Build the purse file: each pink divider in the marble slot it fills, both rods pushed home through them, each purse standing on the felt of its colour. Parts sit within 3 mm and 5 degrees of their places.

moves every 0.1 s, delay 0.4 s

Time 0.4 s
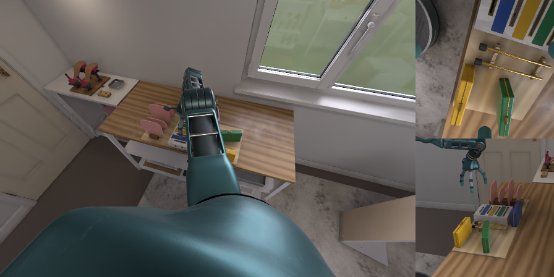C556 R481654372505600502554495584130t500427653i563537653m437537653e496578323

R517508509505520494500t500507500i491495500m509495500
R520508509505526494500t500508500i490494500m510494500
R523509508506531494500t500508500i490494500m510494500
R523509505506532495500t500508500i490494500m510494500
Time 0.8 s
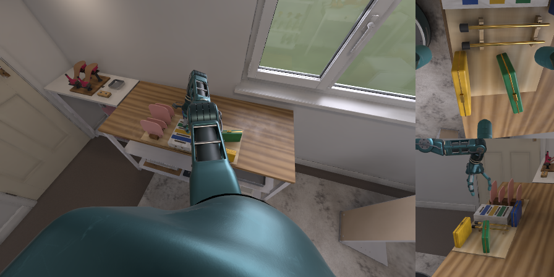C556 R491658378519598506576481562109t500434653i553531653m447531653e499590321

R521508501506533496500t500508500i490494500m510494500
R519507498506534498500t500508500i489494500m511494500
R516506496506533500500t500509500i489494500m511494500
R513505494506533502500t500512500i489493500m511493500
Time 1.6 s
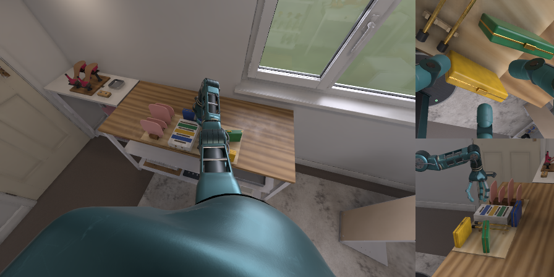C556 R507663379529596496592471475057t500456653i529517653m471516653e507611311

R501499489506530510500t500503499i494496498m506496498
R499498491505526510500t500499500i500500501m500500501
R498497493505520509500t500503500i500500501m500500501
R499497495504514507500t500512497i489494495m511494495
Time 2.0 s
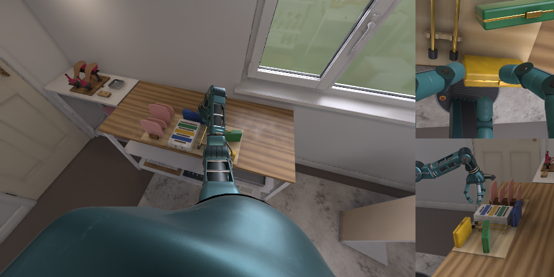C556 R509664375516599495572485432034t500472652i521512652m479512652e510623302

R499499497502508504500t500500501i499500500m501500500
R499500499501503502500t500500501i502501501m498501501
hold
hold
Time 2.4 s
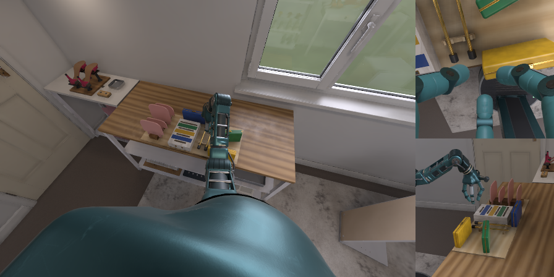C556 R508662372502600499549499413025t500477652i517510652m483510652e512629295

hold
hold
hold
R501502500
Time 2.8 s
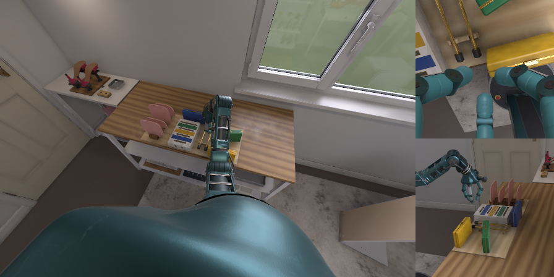C556 R508662372500600500547500412027t500477653i519511653m481511653e512630295

hold
R500502500
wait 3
B496500505
B488500517
B477499533
R497499498 B467499548
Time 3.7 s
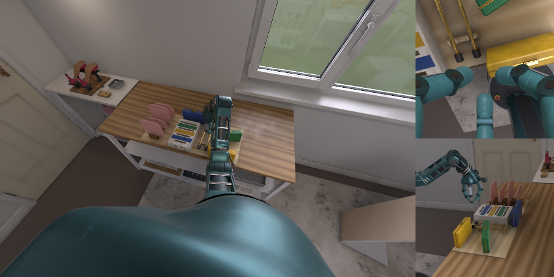C556 R508662372500600500547500412027t500477653i519511653m481511653e512630295

B458498559
R497499497 B452497568
B448496574
R500501499 B448496573
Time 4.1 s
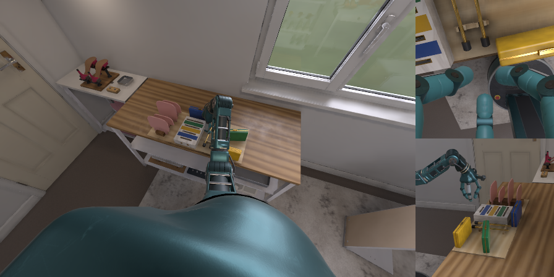C557 R508662371500600500547500412027t500477653i519511653m481511653e511630293

B450497570
B454497564
B460498556
B469498543
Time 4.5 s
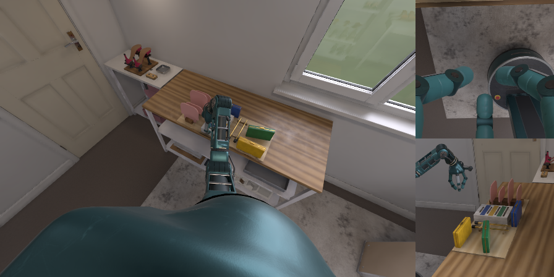C556 R508662372500600500547500412027t500477653i519511653m481511653e512630295

B479499528
R503502502 B490499513
R505503503 B501500505
B512500509
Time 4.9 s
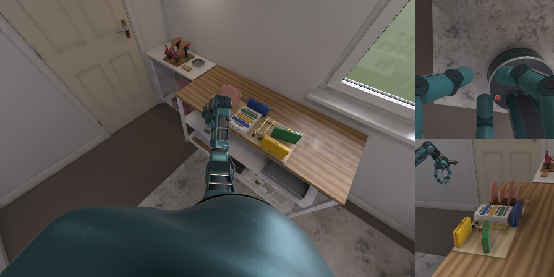C556 R508662372500600501547500412027t500477653i519511653m481511653e512630295

B522500518
R499502502 B531500528
B539501536
B547502543
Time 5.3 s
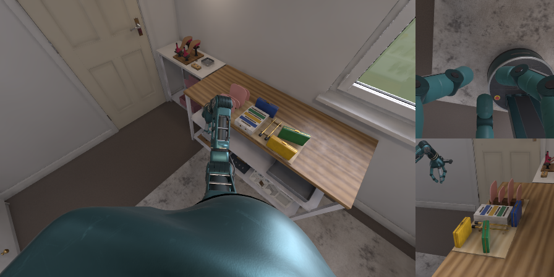C556 R508662372500600501547500412027t500477653i519511653m481511653e512630296

B554502548
B560503551
B564503555
B568504558
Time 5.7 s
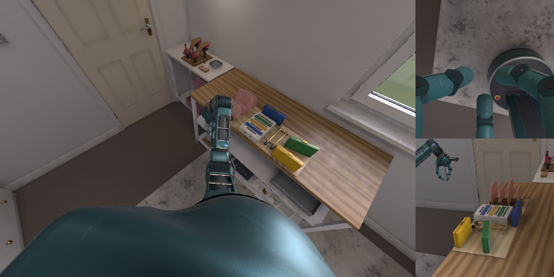C556 R508662372500600501547501412027t500477653i519511653m481511653e512630295

R499502501 B571504560
B572504560
B571504559
B569504558
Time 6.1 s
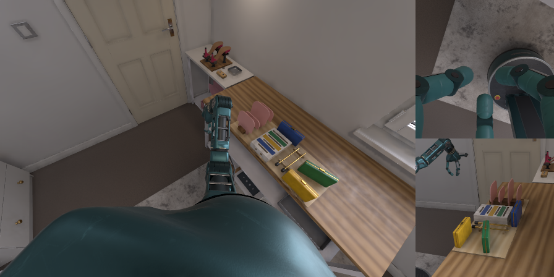C556 R508662372500600500547500412027t500477653i519511653m481511653e511630295

B566504556
B562504551
B557503546
B550502540
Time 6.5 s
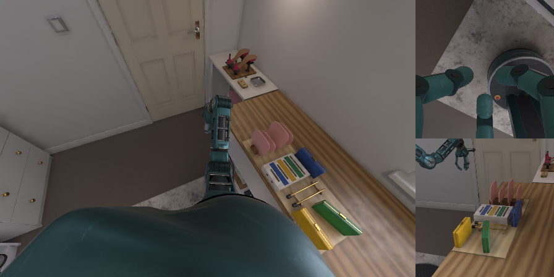C556 R508662371500600500547500412027t500477653i519511653m481511653e511630294

B543502534
B534502528
B525501520
R500499498 B516501511
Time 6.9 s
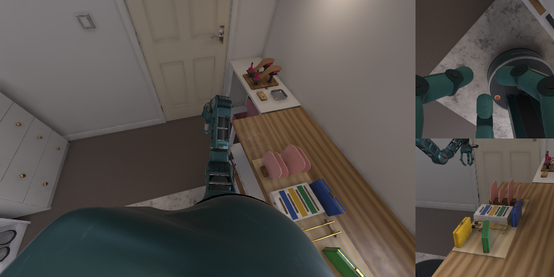C556 R508662371500600500547500412027t500477653i519511653m481511653e511630294

hold
B501501496
B500501486
R500501499 B500501475
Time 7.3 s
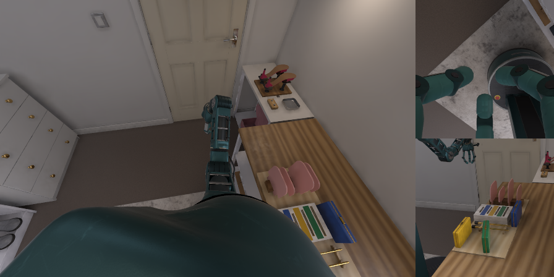C556 R508662371500600500547500412027t500477653i519511653m481511653e511630294

R502502501 B501501463
B501501453
R502501500500501500500 B502501444
B501501436
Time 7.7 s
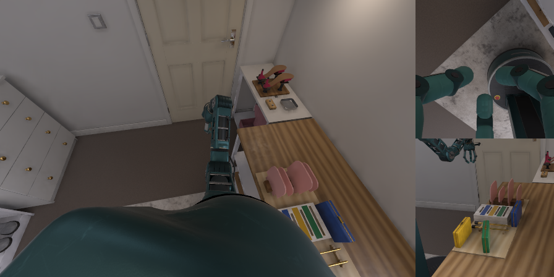C556 R508662372500600500547500412027t500477653i519511653m481511653e512630295

B501501430
R500501500 B501501425
B502501421
B503501418
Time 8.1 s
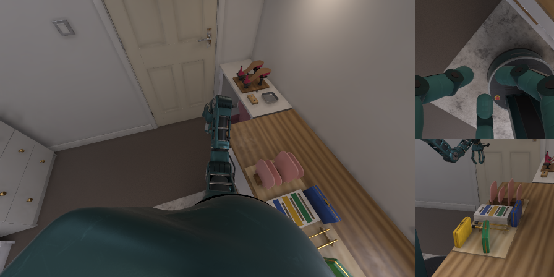C556 R509662371500600500546500411027t500477653i519511653m481511653e512630294

R501501500 B503501417
B502501418
B502501420
B502501425
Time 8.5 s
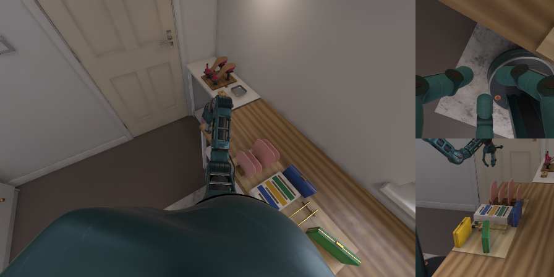C556 R509662372500600500546500411027t500477653i519511653m481511653e512630295

B502501431
B502501437
B502501446
R499501500 B502501455
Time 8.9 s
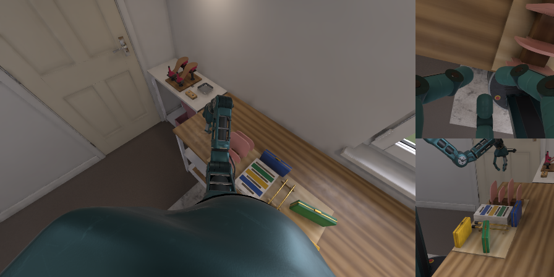C556 R509662372500600500546500411027t500477653i519511653m481511653e510630295

R499501500 B501501465
B501501476
R498501500 B501501488
hold
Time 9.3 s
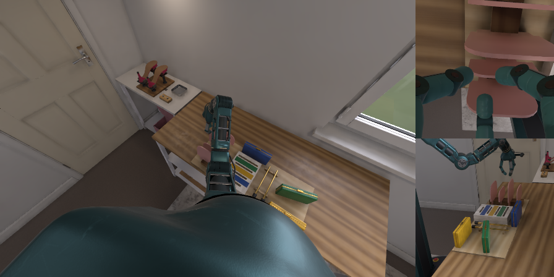C556 R509662371500600500546500411027t500477653i519511653m481511653e511630295

hold
hold
R500501500
hold
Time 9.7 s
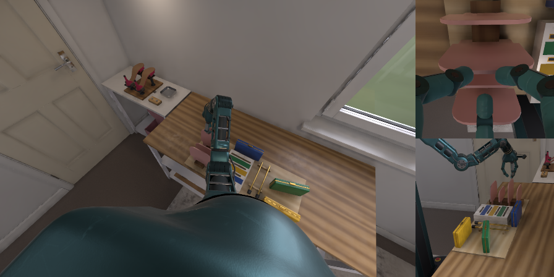C556 R508662372500600500546500411027t500477653i519511653m481511653e512630295

hold
R502508500 B500500500
R503515501
R503522501500499500500
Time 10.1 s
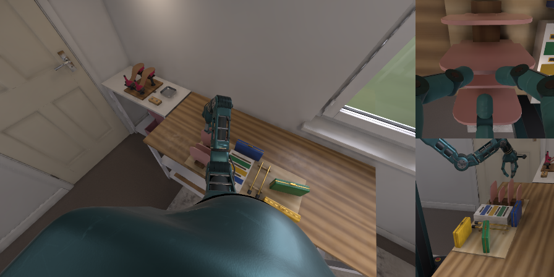C556 R508662372500600500546500411027t500477653i519511653m481511653e512630294

R502523501t500503500i497499500m503499500
R502521500t500505500i496497500m504497500
R501515500500500500500t500505500i495497500m505497500
R500508500i498499500m502499500
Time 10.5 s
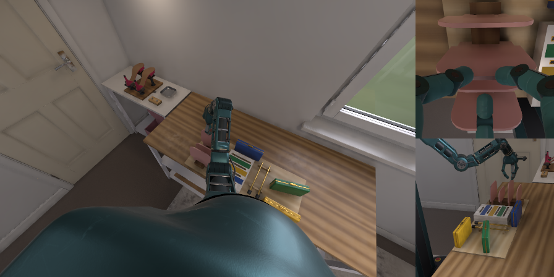C556 R509667372500600500547500411027t500477653i519511653m481511653e512631293

R500503500t500507497i492495496m508495496
Rt500502500i498499500m502499500
Rt500504498i494496497m506496497
R500501500t500513493i482490489m518490489
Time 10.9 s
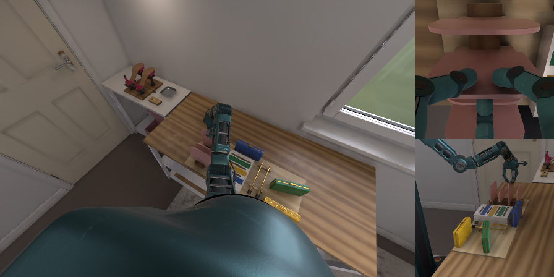C556 R509673372500600500547500412017t500483653i515508653m485508653e512632292

Rt500524485i471483476m530483476
Rt500523485i471483474m532481472
Rt500520486i473484475m533481471
Rt500519487i473485476
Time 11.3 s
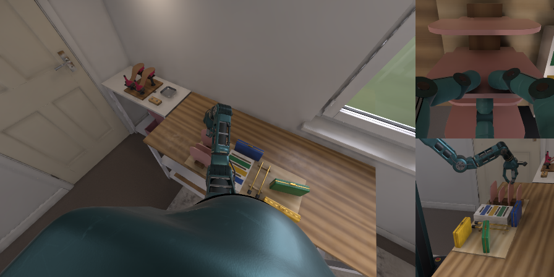C556 R509673372500600500547500412006t500489650i509505650m489506651e512632292

hold
hold
hold
hold
R500500501
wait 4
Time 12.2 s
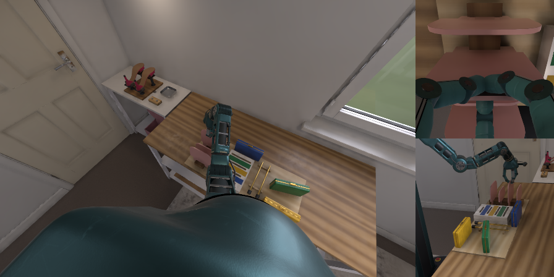C556 R509673372500600500547500412001t500493648i506503648m489507651e512632292

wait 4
R500493500
R500486500
R501482500
R502482499
R508484496
R515487491
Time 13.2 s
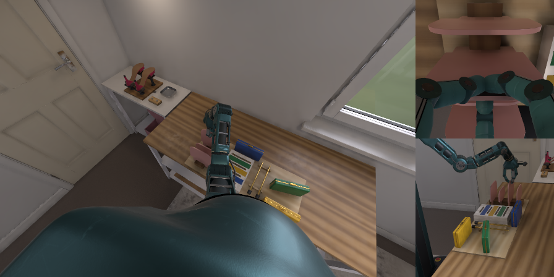C556 R509671372500600500547500412001t500493648i506503648m489507651e512631293

R528487483499500501500
R538486476
R545489473
R547494471498500500500
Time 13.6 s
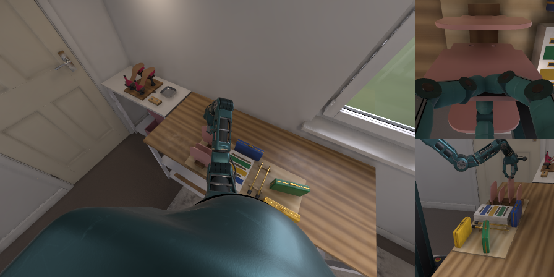C556 R511665371500600500547500412001t500494648i506503648m489507651e513631294

R547498470
R545501470
R539502473499500501500
R532501478
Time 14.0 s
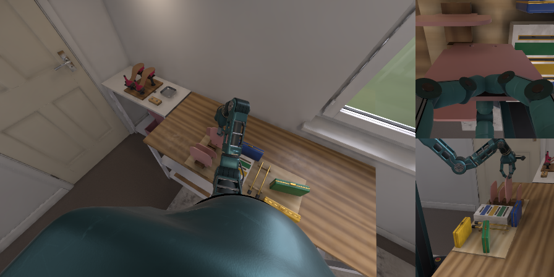C556 R527659361499600500547500412001t500494648i506503648m489507651e522633288

R522501484
R513501490
R506501496
hold
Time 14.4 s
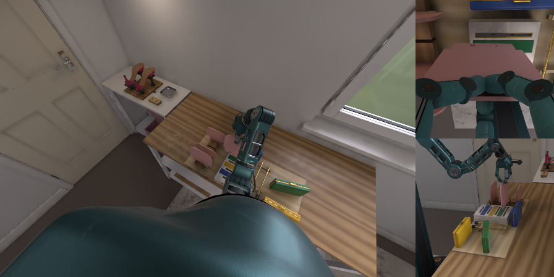C556 R545659349498600498547499412001t500494648i506503648m489507651e530635282

hold
hold
R502501504500499499500
R504502507
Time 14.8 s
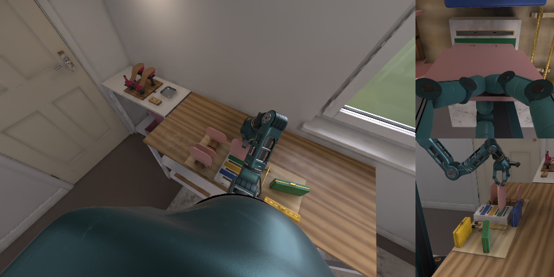C556 R550659345498600498547499412001t500494648i506503648m489507651e531636281

R505506509500499499500
R504510508500498499500
R503510505
R501509502500499499500
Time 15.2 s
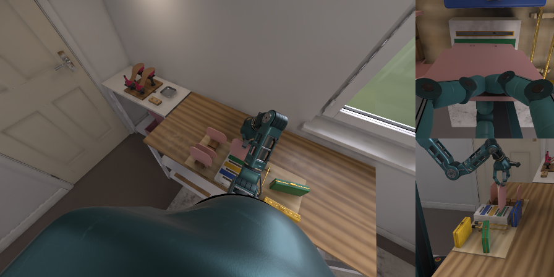C556 R551659346499600498547499412001t500494648i506503648m489507651e531635282

R500508500
R500507500
hold
hold
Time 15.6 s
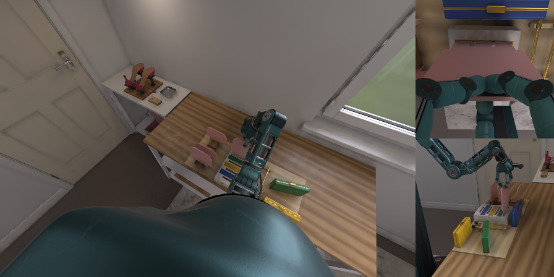C556 R552662349500600498549498413001t500494648i506503648m489507651e532634283

hold
hold
R500506499
R500512500
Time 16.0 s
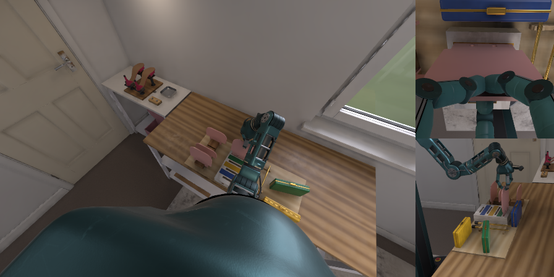C556 R553665349501600498549498413001t500494648i506503648m489507651e532635282

R500516500
R499516500
R499514500
R500510500m533481472
Rt500511492i482489485m525486481
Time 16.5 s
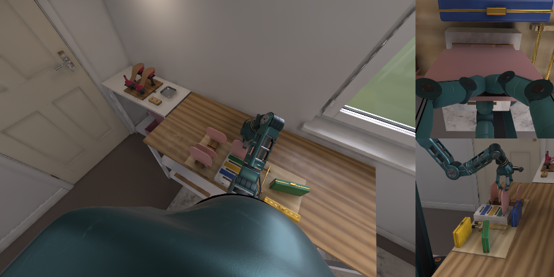C556 R553667349501600498549498413001t500494648i506503648m489507651e531635282

R500502500t500496501i499499498m507496495
Rt500486504i512507504m494504501
R500501500t500484504i514508504m492505501
Rt500485504i515509504m492505501
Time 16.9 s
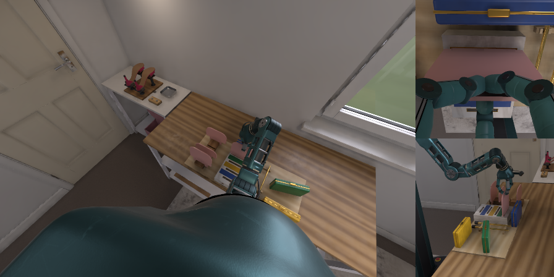C556 R552673349501600498549498413001t500494648i506503648m489507651e530637280

Rt500495502i507504502m496503501
Rt500500501i501501501
R500500500t500502500i499499500
R500494500m501500500
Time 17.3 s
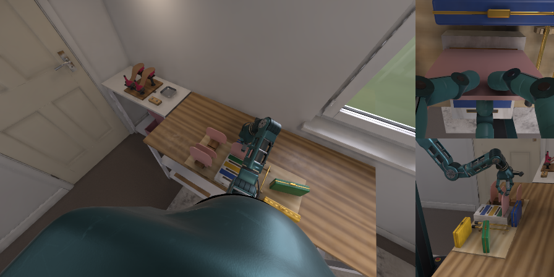C556 R552673349501600498549498413023t500479652i516509652m483510652e530637280

R500487500
R499484500
R496485500
R486487499
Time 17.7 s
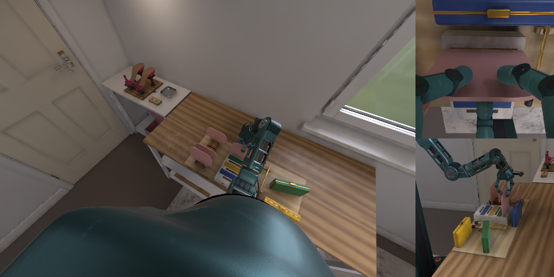C556 R552672349501600498549498413030t500477653i520512653m480512652e530636280

R473489497
R459492496
R449495495
R443501495500501500500
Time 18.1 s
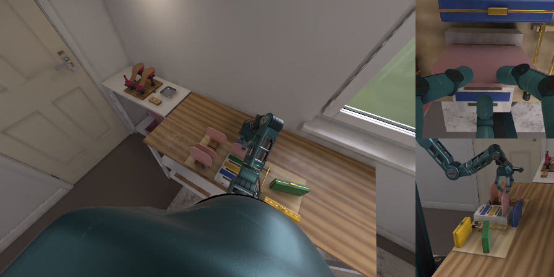C556 R551665349501600498549498413029t500477653i520511653m481511652e530636282

R443506496
R444511498501501501500
R445513499501501501500
R447513499501501501500
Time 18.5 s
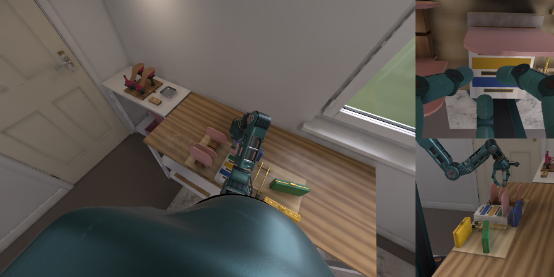C556 R533662347501600498549498413029t500477653i520511653m481511652e521639279

R451512499
R461509500
R471507500501501500500
R484506500
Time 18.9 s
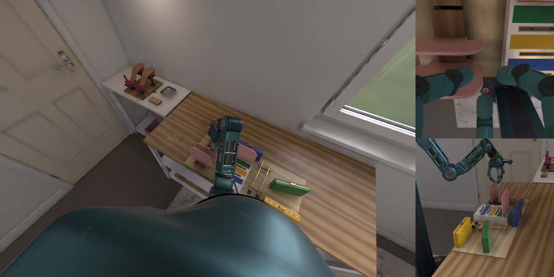C556 R509666346501600499548499412029t500477653i520511653m481511652e510643274

R493506500
R499504500500500501500
hold
hold
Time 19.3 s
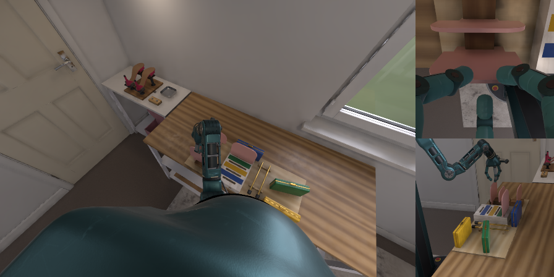C556 R494669346501600500547500412029t500477653i520511653m481511652e506644272

hold
R500505501
R501510501
R501516500
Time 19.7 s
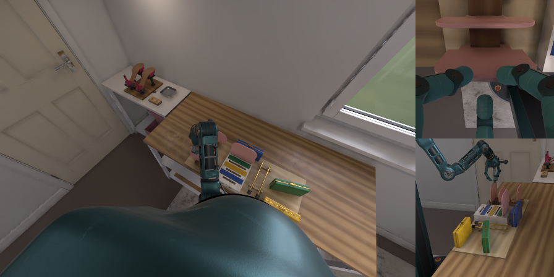C556 R493670346500600500547500412029t500477653i520511653m481511652e505644272

R500518500t500504500i497498500m502499500
R500515500t500506500i495497500m504498500
R500510500t500506500
R500506500t500505500i495497500m504498500
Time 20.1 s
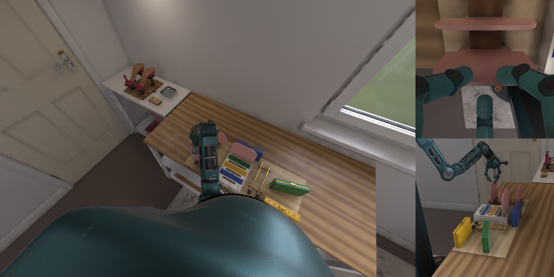C556 R494673347500600500547500412029t500477653i520511653m481511652e506644272

Rt500502499i498499499m501499499
Rt500506498i493496497m506496498
Rt500503500i498499500m502499500
Rt500504501i497498501m503498501
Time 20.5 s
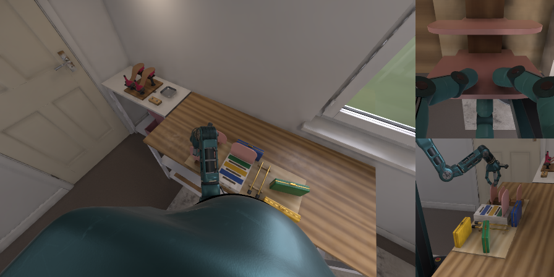C556 R494678346500600500547500412018t500484653i515509653m484509652e506645269

Rt500498501i498499501m498501501
Ri496498500
Ri495497500
Ri495497500
